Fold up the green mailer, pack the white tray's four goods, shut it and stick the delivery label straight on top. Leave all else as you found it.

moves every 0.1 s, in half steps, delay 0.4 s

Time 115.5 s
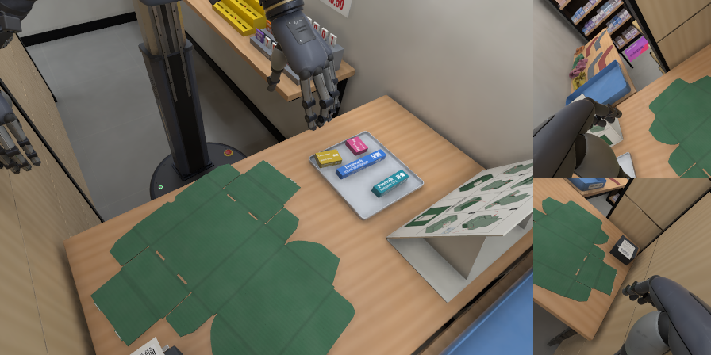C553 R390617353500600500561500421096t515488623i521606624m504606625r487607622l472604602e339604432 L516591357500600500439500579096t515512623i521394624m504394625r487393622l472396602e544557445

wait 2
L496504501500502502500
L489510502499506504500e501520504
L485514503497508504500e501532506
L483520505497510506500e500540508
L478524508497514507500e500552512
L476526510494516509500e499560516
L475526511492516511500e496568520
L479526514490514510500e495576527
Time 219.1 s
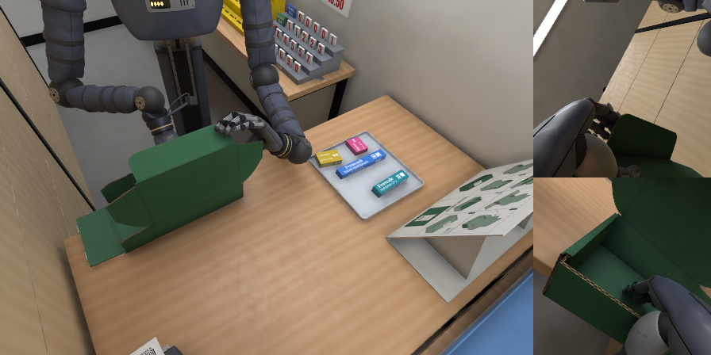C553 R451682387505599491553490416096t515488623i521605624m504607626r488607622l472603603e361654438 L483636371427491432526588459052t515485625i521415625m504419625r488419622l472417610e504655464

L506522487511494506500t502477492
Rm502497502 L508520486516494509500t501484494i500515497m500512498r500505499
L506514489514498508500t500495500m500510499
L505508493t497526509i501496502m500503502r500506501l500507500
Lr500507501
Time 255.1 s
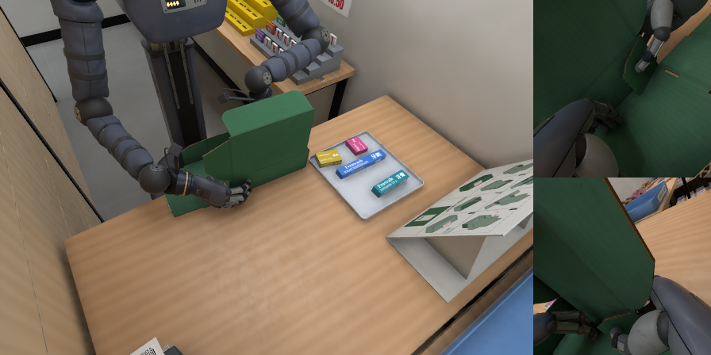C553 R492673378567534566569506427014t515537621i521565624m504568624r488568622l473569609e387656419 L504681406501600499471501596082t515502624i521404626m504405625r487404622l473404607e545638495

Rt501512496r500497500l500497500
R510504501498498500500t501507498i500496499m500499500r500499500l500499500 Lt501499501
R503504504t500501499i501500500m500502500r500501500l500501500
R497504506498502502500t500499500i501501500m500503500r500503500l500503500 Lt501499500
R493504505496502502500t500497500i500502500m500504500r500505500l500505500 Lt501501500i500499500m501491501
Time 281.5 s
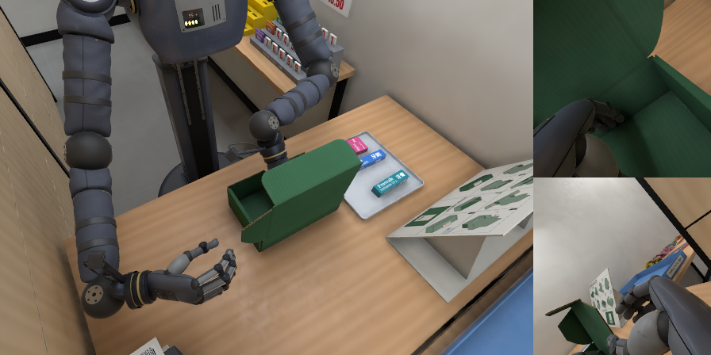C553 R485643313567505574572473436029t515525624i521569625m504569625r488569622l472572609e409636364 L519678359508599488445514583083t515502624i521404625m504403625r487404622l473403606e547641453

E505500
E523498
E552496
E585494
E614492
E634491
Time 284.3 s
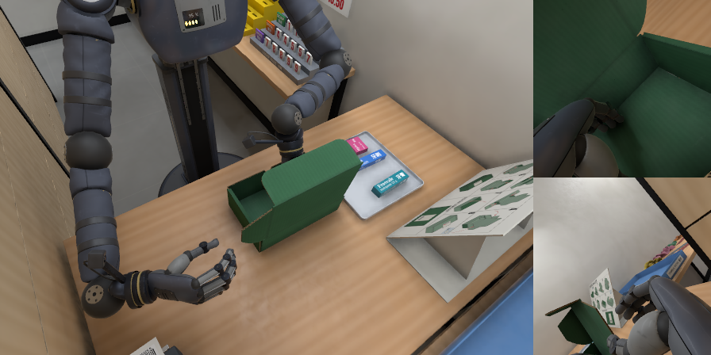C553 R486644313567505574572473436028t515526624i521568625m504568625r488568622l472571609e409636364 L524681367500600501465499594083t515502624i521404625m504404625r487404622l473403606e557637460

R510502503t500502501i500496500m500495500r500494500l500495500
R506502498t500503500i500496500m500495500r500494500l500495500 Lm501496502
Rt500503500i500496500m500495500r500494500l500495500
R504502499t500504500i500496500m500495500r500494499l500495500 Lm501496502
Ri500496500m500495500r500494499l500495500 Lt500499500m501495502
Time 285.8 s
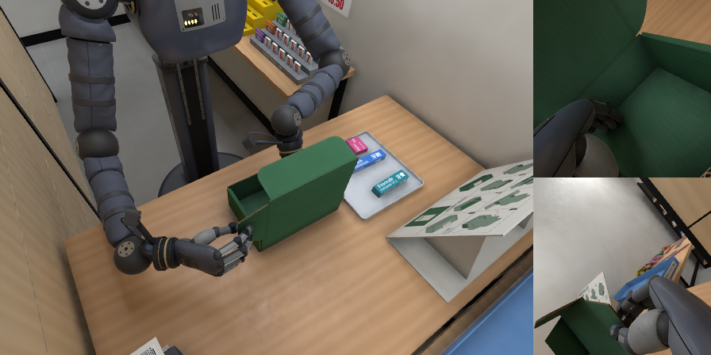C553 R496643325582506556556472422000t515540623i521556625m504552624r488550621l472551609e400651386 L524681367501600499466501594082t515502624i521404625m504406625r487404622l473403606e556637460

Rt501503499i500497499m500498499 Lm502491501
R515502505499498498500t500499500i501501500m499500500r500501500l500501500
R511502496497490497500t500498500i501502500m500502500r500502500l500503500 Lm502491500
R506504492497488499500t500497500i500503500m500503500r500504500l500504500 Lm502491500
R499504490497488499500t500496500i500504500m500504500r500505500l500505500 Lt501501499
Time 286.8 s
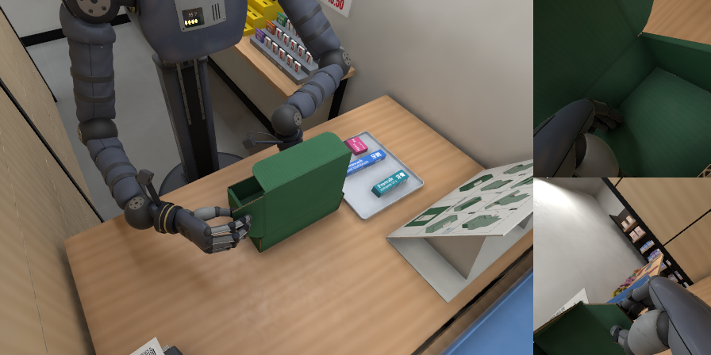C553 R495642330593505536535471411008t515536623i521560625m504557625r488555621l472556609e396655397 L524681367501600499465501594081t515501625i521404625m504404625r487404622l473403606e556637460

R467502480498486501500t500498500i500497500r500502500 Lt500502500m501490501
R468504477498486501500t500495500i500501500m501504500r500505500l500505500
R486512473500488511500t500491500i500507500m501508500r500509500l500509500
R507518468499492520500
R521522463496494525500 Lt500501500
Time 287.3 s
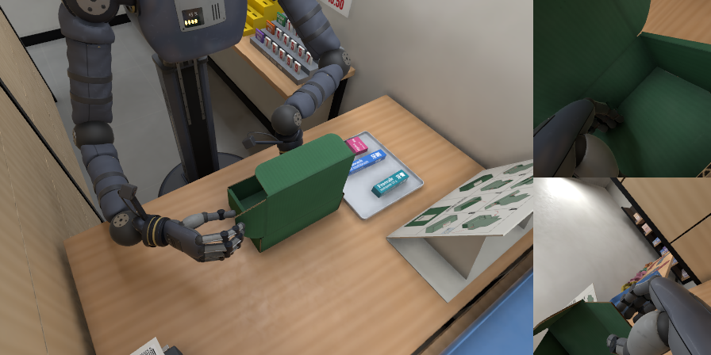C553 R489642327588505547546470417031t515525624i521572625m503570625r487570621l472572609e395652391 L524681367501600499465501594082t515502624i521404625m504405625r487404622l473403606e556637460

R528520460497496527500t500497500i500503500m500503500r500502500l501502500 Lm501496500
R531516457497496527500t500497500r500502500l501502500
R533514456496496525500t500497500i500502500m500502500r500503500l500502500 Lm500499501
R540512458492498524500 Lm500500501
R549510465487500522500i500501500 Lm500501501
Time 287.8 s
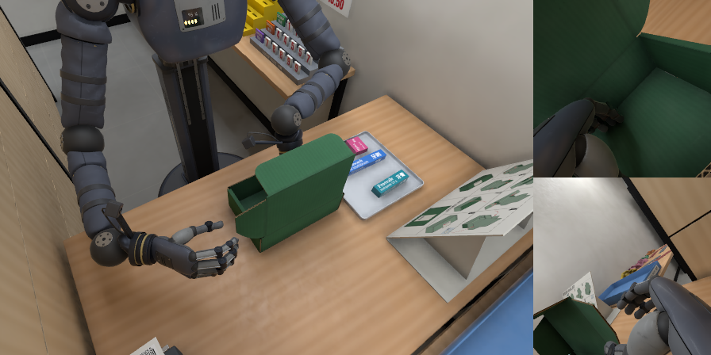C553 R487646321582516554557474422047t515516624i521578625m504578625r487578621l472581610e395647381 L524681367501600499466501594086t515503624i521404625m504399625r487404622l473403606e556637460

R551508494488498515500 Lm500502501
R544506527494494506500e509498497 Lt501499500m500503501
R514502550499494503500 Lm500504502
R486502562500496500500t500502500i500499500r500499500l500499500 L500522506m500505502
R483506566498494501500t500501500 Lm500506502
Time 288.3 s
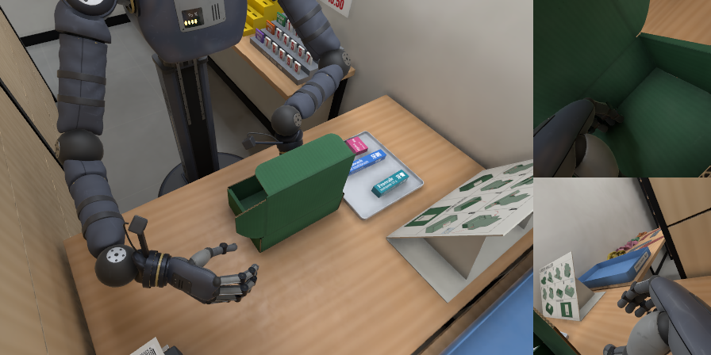C553 R497650310575538555564483425052t515513624i521580625m504580625r487582621l472583610e403639368 L524681366500600499466501594087t515503624i521404625m504399625r487404622l473403606e556637460

R498506565499490503500t501500500r500497500l500498500 Lt500497501
R520502561503488503500t502503500i500497500m500498500 Lt501497501m500508502
R537496557508488504500t503507500i500495500m500497500r500494500l500495500 Lm500508502
R551490541516490509500t503513498i500492499m500495499 Lt501496501m500509502
R557488524522492513500t503513498i500492499m500495499r500495500l500495500 Lm500504502
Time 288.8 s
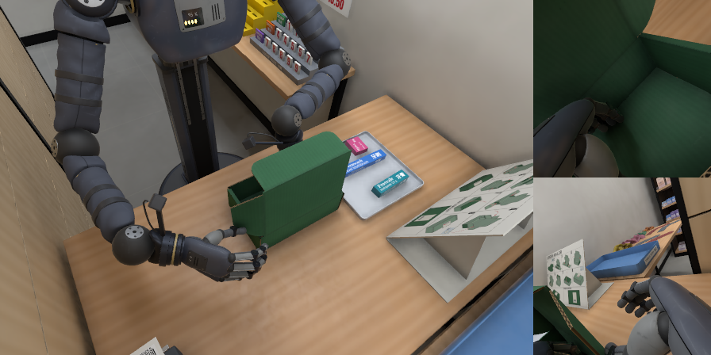C553 R499651325570543557569482430048t513517624i521580625m504580625r487581621l472582610e395642373 L524681366501600499466501594087t515504624i521404625m504399625r487404622l473403606e556637460

R551492507521494516500t503514497i500492499m500494499r500495500l500495500 Lt500493501i500503501m500503501
R544496499518496515500t503507499i500495500m500497500 Lt500489501i499505501m500504500
R537498495512496510500t502502500m500497500r500496500l500496500 Lt501486501i499506501m500505500
R528500494507496508500t502502500i500496499m500497500r500496500l500496500
R523502494505496509500t501505499i500495499m500497500l500496500
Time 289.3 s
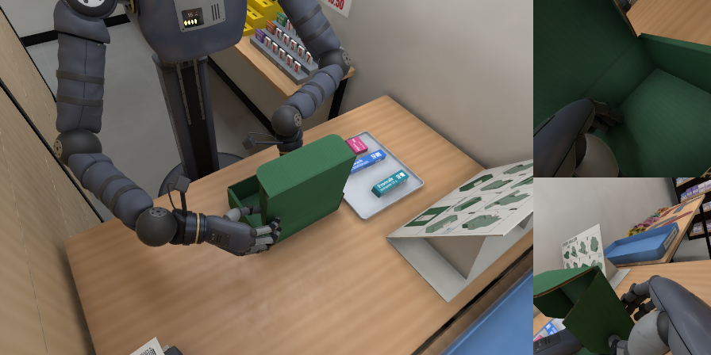C553 R508649337561541568576494435032t513526623i521572624m504575624r487574621l472576610e400641371 L524681366501600499466501594087t515504624i521404625m504400625r487404622l473403606e556637460

R520502491503496508500t501507498m500497500r500497500 Lt501492501i500503500
R518502491502496506500t501508498i500496500m500497500l500498500 Lt500496501i500502500
R518504491501498504500t501509498i500496500m500497500r500498500l500498500 Lt500498500i500501500m500503501
R517504489501498504500t500508498i500495499m500497500r500498500l500498500 Lt501500500i500499500
R513504489501498504500t501504500i500498500r500497500l500497500 Lt500501500
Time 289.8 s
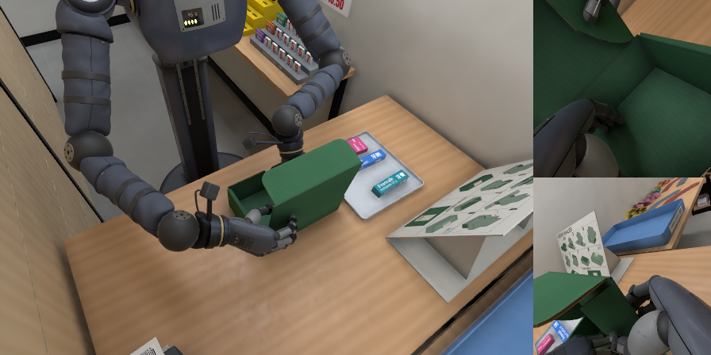C553 R516648336554539574578509438022t515531622i521567624m504570624r487568621l472570610e410637365 L523681366500600500466500594080t515499625i521406626m504401624r487404622l473403606e556637460

R510504492t501502500
Rt501505499i500499500 Lt500502500i500499500
Rt501508498i500498500m500499500 Lm500502501
Rt501510497i500497499m500498500 Li500499500
Rt501511497i500496499
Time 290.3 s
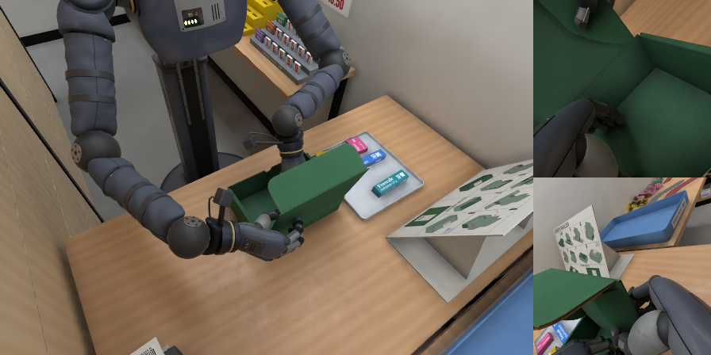C553 R520649334550540577580513441013t515536622i521562624m505565624r487564621l472566610e416634362 L524681366500600500466500594080t515498625i521406626m504401624r487404622l473403606e556637460

Lt500503500i500499500
Rt501512496i500493498m500497499r500497500l500497500
hold
R504502499t501509497i500494499m500498500 Lt500499500i500502500m500503501
R499502503498502501500t500503499i500498499m500501500r500501500l500501500 Lt500496500i500503500
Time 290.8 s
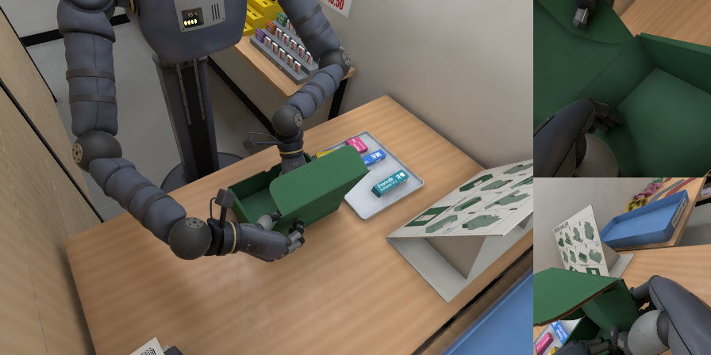C553 R520649334550540577580513441010t516537622i521561624m505563624r487563621l472565610e416634362 L524681366500600500466500594080t515499625i521405626m504401625r487404622l473403606e556637460

R496500506t500499500i500501500m500503501r500503500l500503500
R494500506497500499500t500498500i500503500m500505501r500505500l500505500 Lt500497500
R491502503496500499500t500497500i500504500m500505500r500505500l500505500 Lt500499500i500500501
R488502502496500499500t500497500i500505500m500505500r500505500l500505500 Lt501500500i500499500m500503501
R486502503497500499500t500488501i500511501m500508501r500510500l500511500 Lt500501500
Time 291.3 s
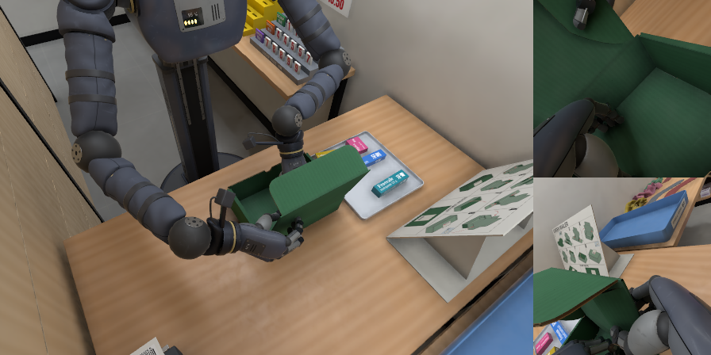C553 R520649335551541576579513440010t516537622i521561624m505561623r487561621l472563610e414634363 L524681366500600500466500594080t515499625i521406626m504401625r487404622l473403606e556637460

R485502501497500499500t499485501i500512501
R485500499497502499500i500507501m500503501r500504500l501504499 Lt500502500i500498500m500502501
R485500501497502499500t499484500i500508500m500509500r500508500l501508499
R485502501496500499500t500486499i500505500r500508500l500507500
R481504500494500502500t500488499i500503500l500505500 Lt500502500
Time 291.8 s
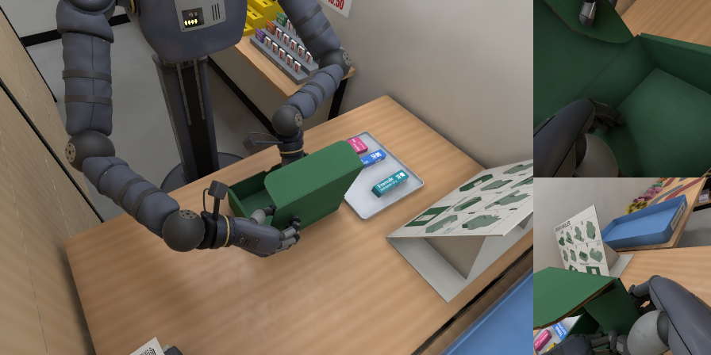C553 R516649337551543575579511440031t516526624i521572625m505571625r487572621l472574610e410635364 L524681366500600500466500594080t515499625i521406626m504401625r487404622l473403606e556637460

R476506498492500503500t501500500l500501500
R473508495492502503500t500506501 Lt500501500
R471508489491502503500t500503501i500499500e467494497 L501520508t500498500i500505500m500502501r500506500l500506502
R469510484487500507500i500499500m500501501r500501500l500502500e470488494 L501508508502498499500t500492500i500508500m500504501
R469510479486498509500i500502500m500503500r500503500l500503500e476484492 L500492511500494500500t500484500i500511500m500507501r500505500
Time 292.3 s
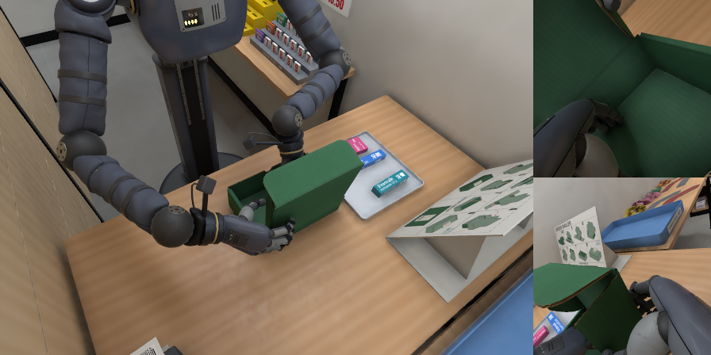C553 R511649337552546572578508438062t515505623i521581626m504581625r487582621l472583609e403636365 L524681366500600500466500594081t515499625i521405626m504401625r487404622l473403606e556637460

R467506474483498512500i500504500m500504500r500504500l500503500 L501466521497490499500t501481500i500511500m499508500
R461508469481498513500t500499500i500505500m500504500r500504500 L502448529493488498500t501483499i500510500m500508500r500504500l500503501e514492516
R451530464482492509500 L502464523495492498500t501487497i500509499m500510499
R455544469488488502500l500501500 L499488509t499513499i500495499m500505500
R477528483496492499500 L500500500i500492500
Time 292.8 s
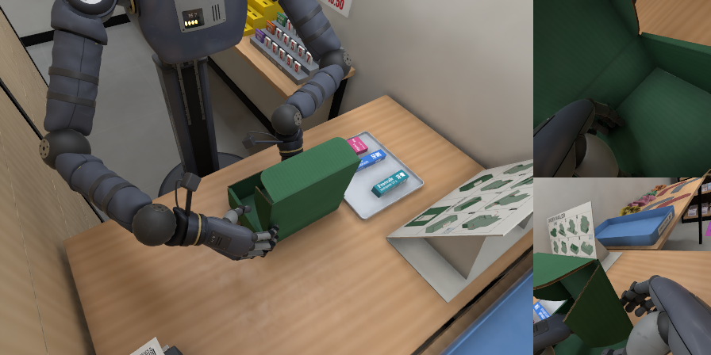C553 R503652332549557566578505437060t515508624i521583626m504583625r487584621l472586609e396633363 L524680368500600500463500593062t515488625i521415626m504406625r487410622l473409608e557637461

R496508495l500501500
Rl500501500 Lt500505500
hold
R498500501
R494508496498498501500
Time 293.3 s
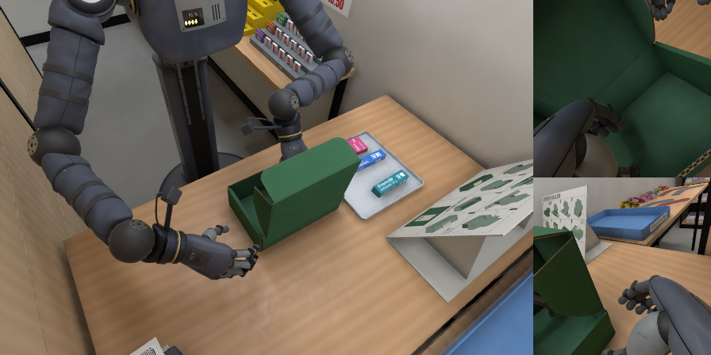C553 R493658325542566562581502442064t515507624i521587626m504586625r487587621l472588609e394631363 L524673371501600497459504591056t515487624i521417625m504415625r487413622l473412609e559636463

R485522488496492499500 L500500500
R475550479494482500500
R472566474494478500500
R484544485496486501500
hold
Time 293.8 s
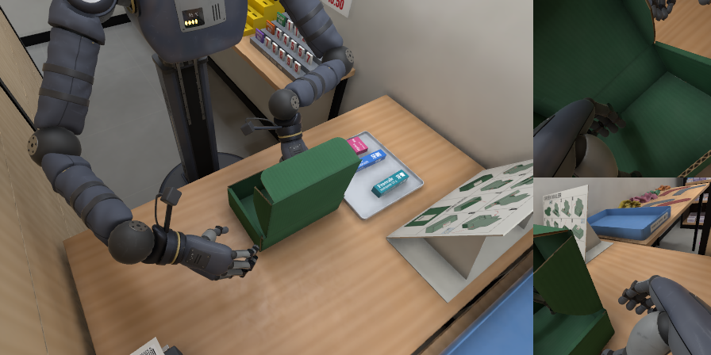C553 R492660325541567562582502443064t515507624i521587626m504586625r487587621l472589609e395631363 L524673371501600497459503591062t515492624i521415625m504415625r487414622l473412609e559636462

hold
R499498503500500500500
R500500500
hold
R500494500e500492500 L500494500e500494500
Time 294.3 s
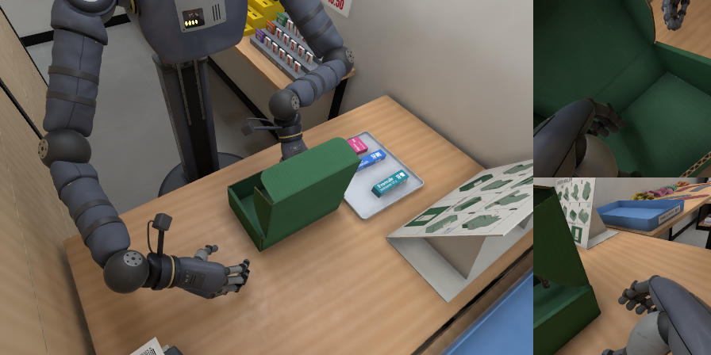C553 R488670321534569564588500453064t515507624i521587626m504586625r487587621l472589609e400631361 L524673371501600497459503591062t515492624i521415625m504415625r487414622l473412609e559636463

R500478500e498478501 L500478500e500478500
R500462500e498464501 L500462500e500464500
R500454500e498458501 L498454501e500458500
R500456500e498458501 L498456501e500458500
R500466500e501462502 L500466500e499462503
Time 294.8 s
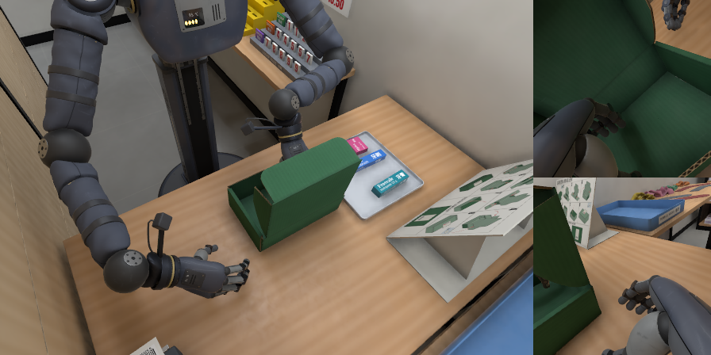C553 R488669321534569564588500453064t515507624i521587626m504586625r487587621l472589609e400631361 L524673372501600497459503591062t515492624i521415625m504415625r487414622l473412609e559636463

R500482500e501476502 L500482500e499476503
L500496500
hold
hold
hold
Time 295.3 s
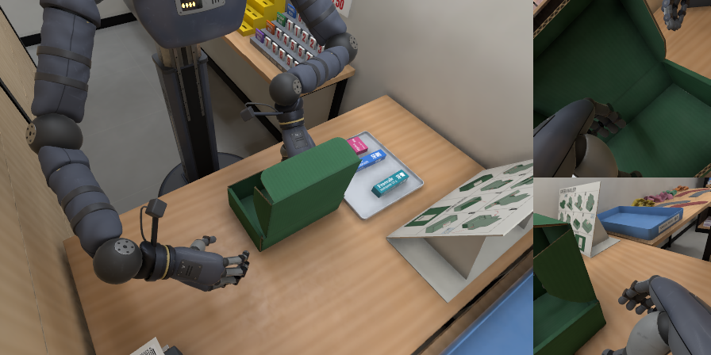C553 R487658321534569564588500453064t515507624i521587626m504586625r487587621l472589609e400620361 L524662372501600497459503591062t515492624i521415625m504415625r487414622l473412609e559625462

L499486539503484501500t500497500i500501500m500502500r500501500l500502500
L505474573505472502500t500494500i500505500m500505500r500505500l500506500
L531474576503478503500t500494500
L562482565503490501500t500495500i500505500m500505500r500505500l499505500
L579490561502496499500t500501500i500501500m500501500r500505500l499504500e551464577
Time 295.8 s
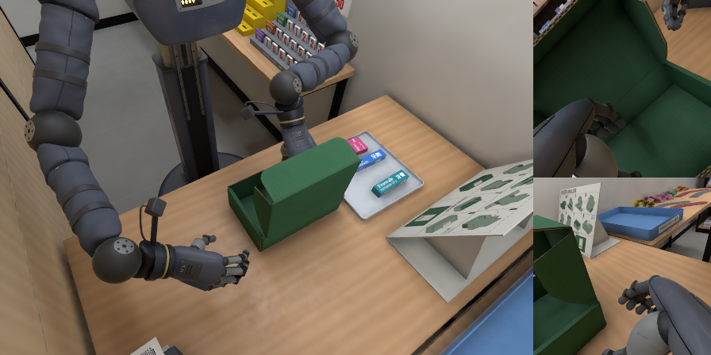C553 R487658321534569564588500453064t515507624i521587626m504586625r487587621l472589609e400619361 L524661372501600497458503591062t515492624i521415625m504415625r487414622l473412609e558625464

L586494561t500495500i500503500m500501500e552454585
L587500558t500498500i500503500m500503500l500501500e543450591
L587506554500498500500t500495500m500502500e535446587
L589510547t501488498i500507499m500504499
L589516536t500497500i500502500m500501500
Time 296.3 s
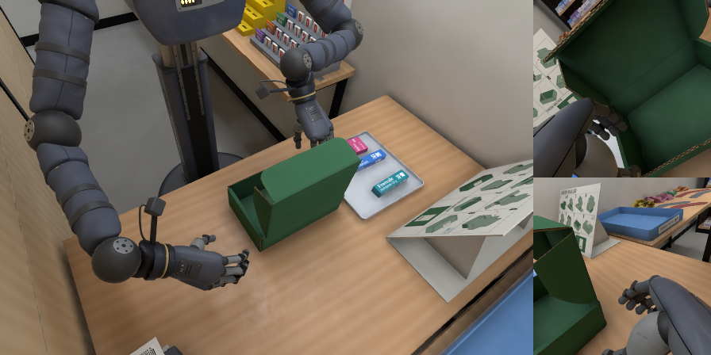C553 R487657321534569564588500453064t515507624i521587626m504586625r487587621l472589609e400619361 L535656390500600499446501584050t515486624i521420626m504421625r487420622l472420609e566621478

L587518518t500504500i500499500
L583520500500498500500t499507501
L584522480i500498500
L589524464
R500500500 L587524452
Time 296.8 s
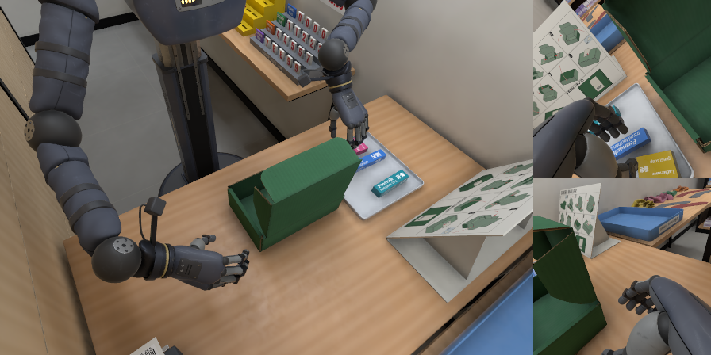C553 R487657321534569564588500453064t515507624i521587626m504586625r487587621l472589609e400619361 L560658403500600499445501583035t516476623i521427625m504424625r487422622l472421609e575607500

L582526443500498500500
L576526432
L565524432e497514427
L538514457
hold
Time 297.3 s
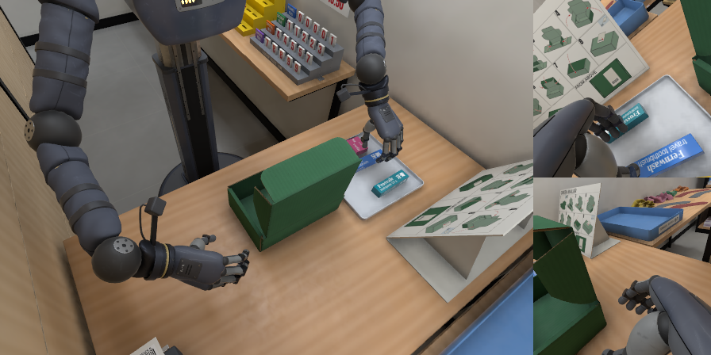C553 R487657321534569564588500453064t515507624i521587626m504586625r487587621l472589609e400619361 L584664397500600500444500583044t515483624i521424625m504423625r487422622l472421609e576605498

L498500501
hold
hold
hold
L499500498
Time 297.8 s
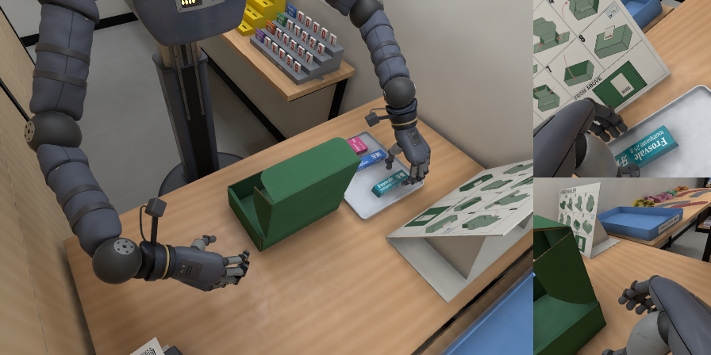C553 R487658321534569564588500453064t515507624i521587626m504586625r487587621l472589609e400619361 L597669384500600500444500583044t515483624i521424625m504423625r487422622l472421609e576608484

hold
hold
L499500498
L499500498
hold
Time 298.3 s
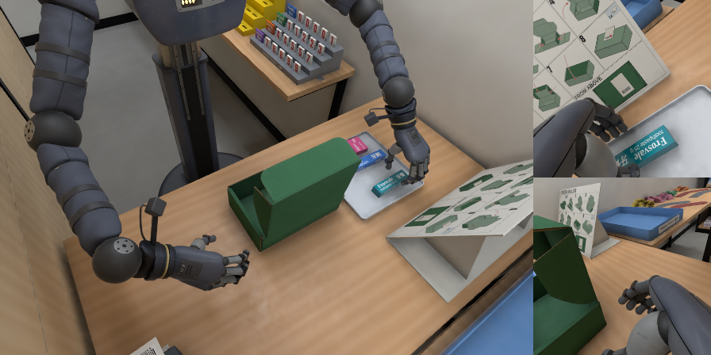C553 R488658321534569564588500453064t515507624i521587626m504586625r487587621l472589609e400619361 L597669384500600500444500583044t515483624i521424625m504423625r487422622l472421609e576608484

L498516501
L497546503
L496558501
L498546501
L500526500
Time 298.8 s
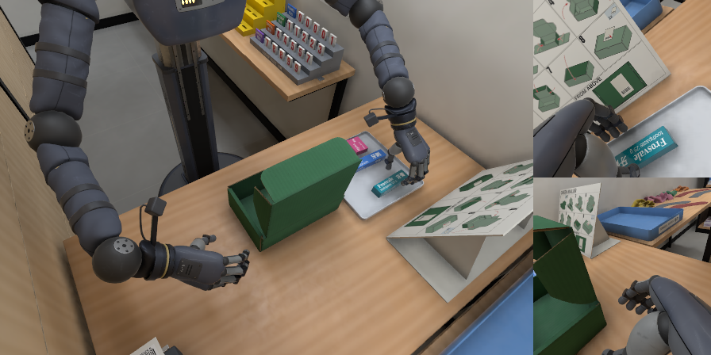C553 R488657321534569564588500453064t515507624i521587626m504586625r487587621l472589609e400619361 L597669384500600500444500583044t515483624i521424625m504423625r487422622l472421609e575609484

L498510501
hold
hold
hold
Lt500495500i500505500m500505500r500505500l500505500
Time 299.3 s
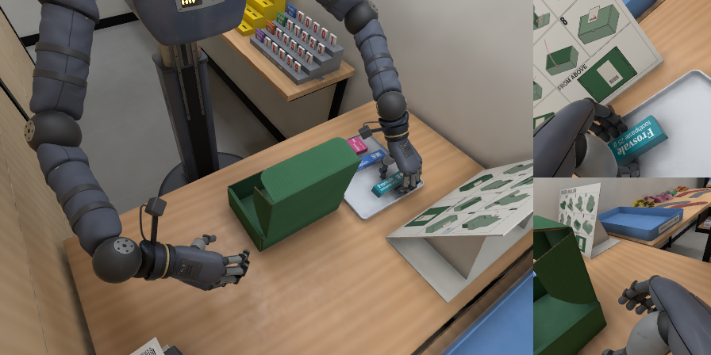C553 R488657321534569564588500453064t515507624i521587626m504586625r487587621l472589609e400619361 L597680384500600500444500583044t515483624i521424625m504423625r487422622l472421609e573613482

hold
Lt500495500i500505500m500505500r500505500l500505500
Lt500496500i500505500m500505500r500506500l500505500
Lt500496500i500505500m500505500r500506500l500505500
Lt500496500i500505500m500505500r500506500l500505500
Lt500496500i500505500m500505500r500506500l500505500
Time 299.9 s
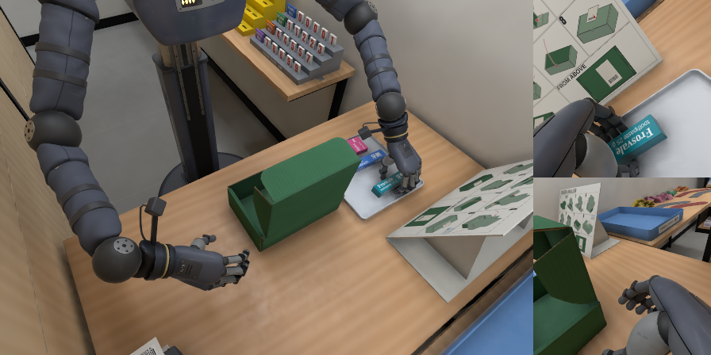C553 R488657321534569564588500453064t515507624i521587626m504586625r487587621l472589609e400619361 L596680384500600500444500583037t515480624i521427625m504427625r487426622l472425609e573613483

Lt500499500i500501500m499500500r500505500l500506500
Lt500494498i500502499m500500499r500501499
Lt501489498i500503499m500501499r500502499
Lt501487497i500505498m500502499
Lt500489497r500501500
